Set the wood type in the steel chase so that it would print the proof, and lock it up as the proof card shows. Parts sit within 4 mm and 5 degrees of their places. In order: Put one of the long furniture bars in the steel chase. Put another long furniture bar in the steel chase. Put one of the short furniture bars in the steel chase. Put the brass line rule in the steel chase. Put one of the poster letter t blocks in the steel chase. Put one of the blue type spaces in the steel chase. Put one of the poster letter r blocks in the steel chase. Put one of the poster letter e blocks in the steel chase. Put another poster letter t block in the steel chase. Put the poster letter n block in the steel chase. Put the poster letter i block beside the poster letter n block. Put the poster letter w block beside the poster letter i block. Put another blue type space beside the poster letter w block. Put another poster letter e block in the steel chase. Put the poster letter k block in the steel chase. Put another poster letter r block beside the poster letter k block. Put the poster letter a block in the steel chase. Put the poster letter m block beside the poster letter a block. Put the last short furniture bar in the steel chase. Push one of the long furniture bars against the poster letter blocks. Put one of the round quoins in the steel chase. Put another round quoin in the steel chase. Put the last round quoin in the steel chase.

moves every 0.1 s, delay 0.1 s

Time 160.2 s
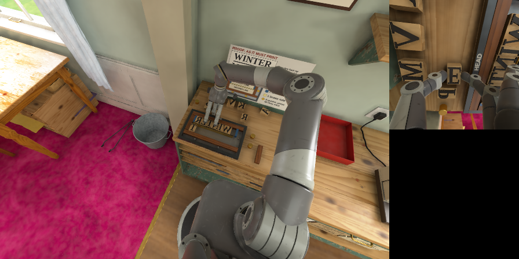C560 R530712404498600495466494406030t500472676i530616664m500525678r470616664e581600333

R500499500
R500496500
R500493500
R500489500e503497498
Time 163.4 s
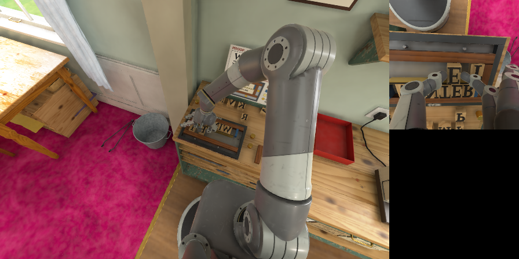C560 R509709366495600502408495539030t500472676i530616664m500525678r470614666e547558321

R500507500t500502500i500502498m500498500r500504497
Rt500501500i500501499m500499500r500502499
Rt500499500i500501500m500501500r500501500
Rt500498500m500502500r500499501
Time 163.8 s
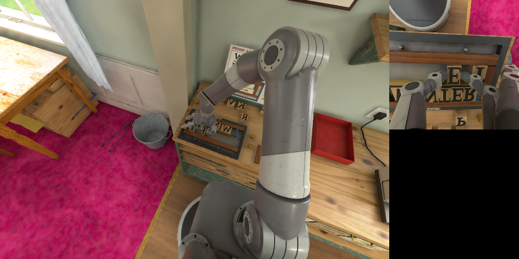C560 R509710366495600502408495538031t500471676i530615665m500526678r470616664e546559322

R500500500t500496500m500503500
Ri500501500m500503500
Rt500498500i500498502
Ri500498502m500503500
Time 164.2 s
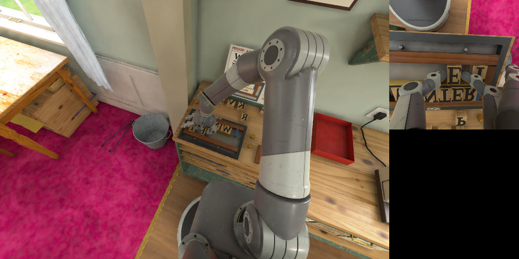C560 R509710366495600502408495538036t500468676i530617664m500527678r470615666e546559322

R500500500501500501500i500499500m500503500
R501499499503500507500i500502499m500504500
R502497498505500513500
R505496498506500516500i500504497r500501499
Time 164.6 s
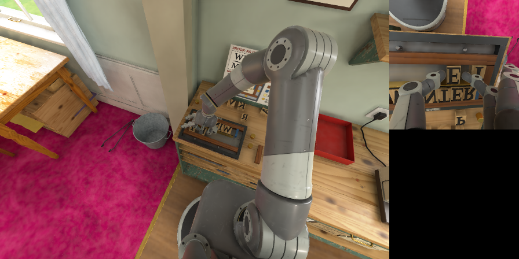C560 R509710366482598507409481538039t500468676i530615665m500531678r470615665e554559321

R504496499507500516500i500506495m500501500r500505496
R496497502504500511500i500507494r500508494
R489499505i500506495m500499500r500508493
R485501506
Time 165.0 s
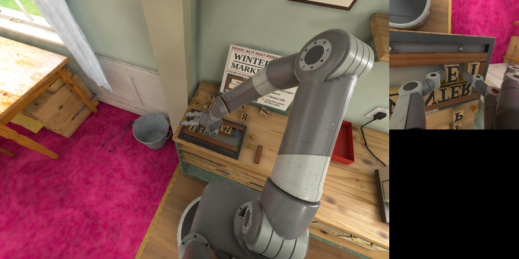C560 R507709367471595512412468536039t500468676i530620662m500531678r470621661e566561320

R485500505i500505496
R491499504r500504496
R495500502
R498500501
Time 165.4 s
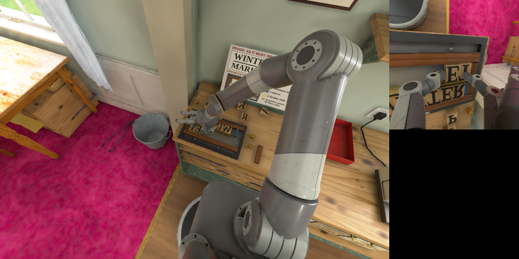C560 R503709368470595512412468536039t500468676i530624658m500530678r470620661e563562321

hold
hold
hold
R501495500
R502490499
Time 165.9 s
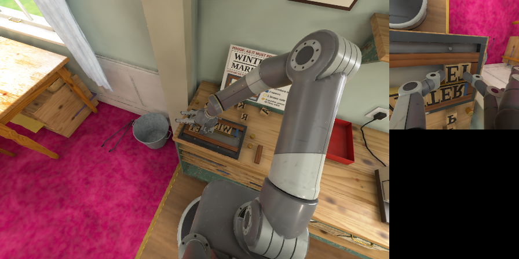C560 R503707369470595512412468536039t500467676i530624657m500530678r470620661e563561321

R502485499
R503484500t500496500m500504500
R510488506500500499500t500494500m500506500
R519493512500500498500
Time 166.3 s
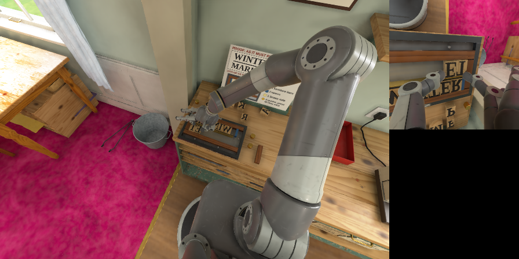C560 R506701370472595512412469536046t500464676i530624657m500534678r470620661e566557317

R530494519500500497500t500497500
R539495524500500496500
R544495527499500495500
R546496528499500494500
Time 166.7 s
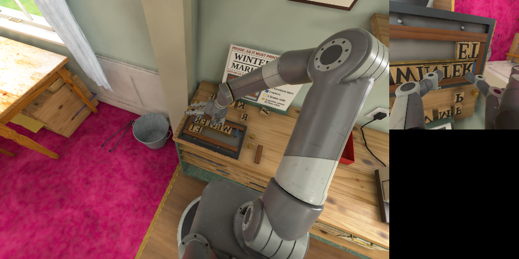C560 R521699379477597512411474536050t500462676i530624657m500536678r470620661e573559316

R546497529500500494500
R546498529500500494500
R547499529499501494500
R547499529499501494500
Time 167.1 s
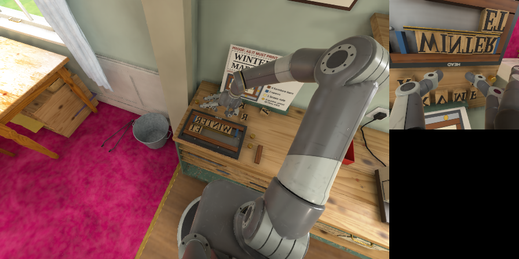C560 R542698392485598511409482537050t500462676i530624657m500536678r470620661e578563317

R546500529500500494500
R546501529500500494500
R545503528500501494500
R542504526500501494500
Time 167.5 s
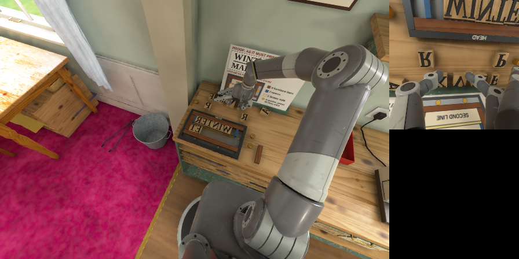C560 R566699406494599509408491538050t500462676i530624657m500536678r470620661e581571321

R533504520
R523504514501500497500
R512502507
R503500502
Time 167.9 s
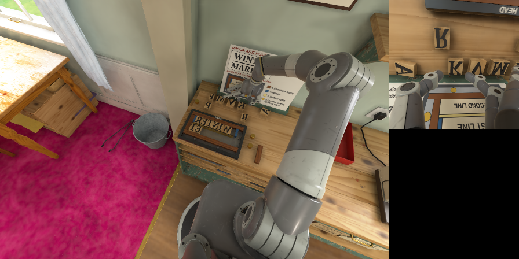C560 R574701411498599510407494537050t500462676i530624657m500536678r470620661e583576323

hold
hold
R497509501
R495518502
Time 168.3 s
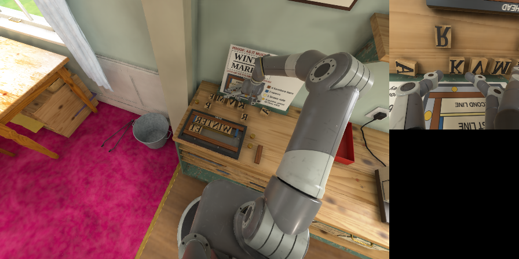C560 R574702412498599510407494537050t500462676i530624657m500536678r470620661e582577324

R495521502
R498518502
R499514500
R499509500
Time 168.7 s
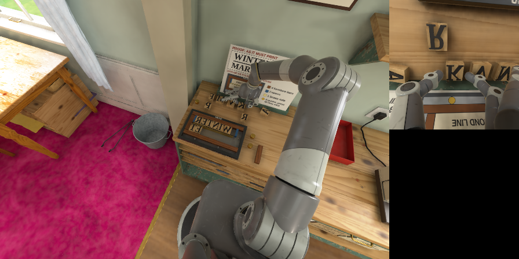C560 R573711412498599510407494537049t500462676i530624657m500535678r470620661e582582327

R499505500
R500504500
R502504499m500502501
R503502498m500503501
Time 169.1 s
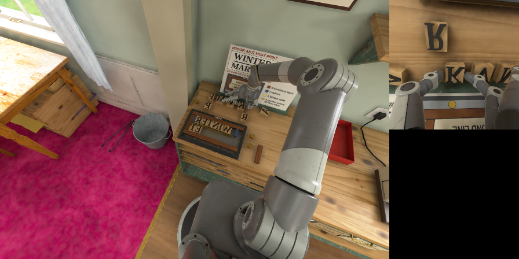C560 R573712412498599510407494537048t500462676i530624657m500534678r470620661e582583327

R503501498
R503500498m500502501e504501499
hold
R501500500
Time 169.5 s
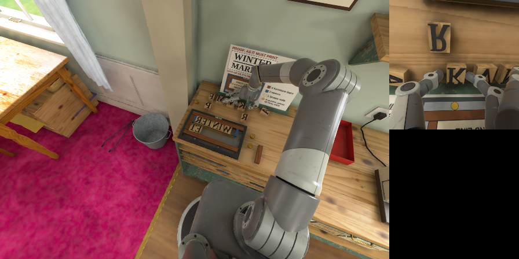C560 R574712411498599510407494537051t500462676i530624657m500537679r470620661e584583326

hold
Rt500502499m500497499
Ri500498502m500496499r500503498
Rt500502500i500496503m500496499r500501499
Rt500502500
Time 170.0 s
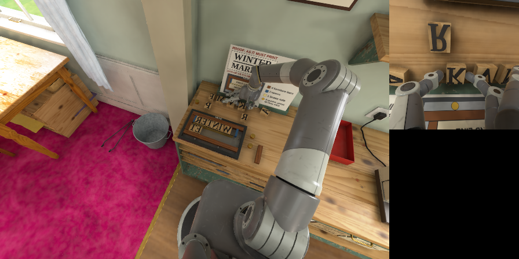C560 R574712411498599510407494537047t500464675i530623659m500534678r470621660e584583326

Ri500497502m500498500r500499501
Rt500502500i500496503m500498500r500497503
Ri500496503m500498500
Rt500502500i500496503m500498500r500499501
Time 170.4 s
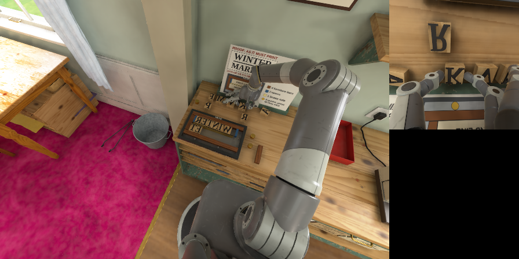C560 R574712412498599510407494537043t500466676i530618662m500532678r470619662e584583326

Rm500498500
Rt500502500
Rm500498500
hold
Rt500502500m500497500
Rm500497499
hold
R500498500m500497499
R500495500
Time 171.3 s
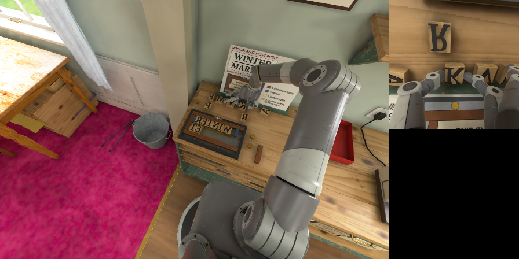C560 R574711411498599510407494537041t500467676i530616664m500531678r470620662e584583326

R500491500
R500488500
R500485500
R500484500
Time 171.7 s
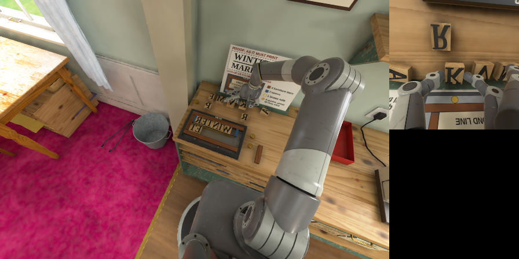C560 R574707412498599510407494537041t500467676i530616664m500531678r470620662e583580325

R495486495
R486489488
R476491480
R466492471
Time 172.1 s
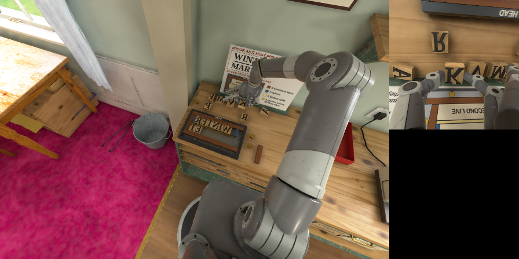C560 R566701405498599510407494537041t500467676i530616664m500531678r470619662e581572322

R460493465
R458494462
R456496462
R456498462499500500500
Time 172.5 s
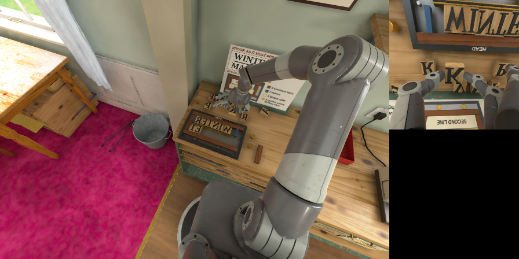C560 R550699391498599511407494537041t500467676i530616664m500531678r470619662e572560317

R456500461
R456501461
R457503463
R459505464499499500500e474490496
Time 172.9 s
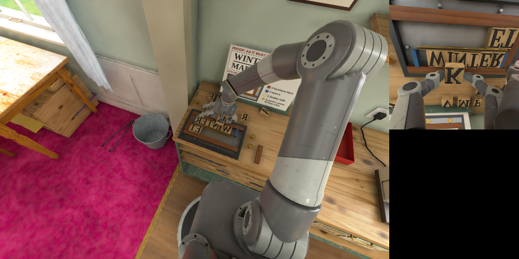C560 R528700372498599510407495537041t500467676i530616664m500531678r470619662e559552314

R465506469e477493497
R473506476e480496499
R484505485
R494503494
